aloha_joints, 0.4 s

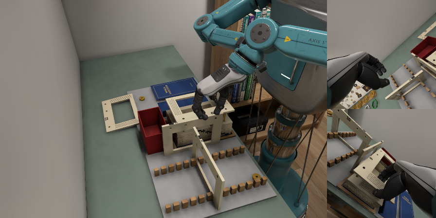R joints 62 18 -90 127 19 -106 97, 356 -15 137, 5 3 -100, 100 0 5, 28, tips 16 25 124, 24 68 126, 6 68 126. L joints 112 54 -102 111 69 -69 62, 521 236 312, 0 0 -100, -100 1 0, 20, tips 15 -29 125, 23 -64 125, 7 -64 125. Torso joints 398. Base. Camera 756 698 748, -18 -75 -64, -96 28 -5
[1.952, 0.937, -1.775, 1.931, 1.204, -1.205, 1.079, 0.21, 0.015, -0.029, 0.125, 0.023, -0.064, 0.125, 0.007, -0.064, 0.125, 1.079, 0.322, -1.564, 2.219, 0.337, -1.855, 1.685, 0.30, 0.016, 0.025, 0.124, 0.024, 0.068, 0.126, 0.006, 0.068, 0.126, 0.398, 0.000, 0.000, 0.000]

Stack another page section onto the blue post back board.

[1.953, 0.937, -1.775, 1.931, 1.204, -1.205, 1.079, 0.21, 0.015, -0.028, 0.125, 0.023, -0.064, 0.125, 0.007, -0.064, 0.125, 1.068, 0.325, -1.588, 2.202, 0.311, -1.833, 1.694, 0.14, 0.017, 0.044, 0.119, 0.023, 0.057, 0.123, 0.006, 0.058, 0.122, 0.398, 0.000, 0.000, 0.000]
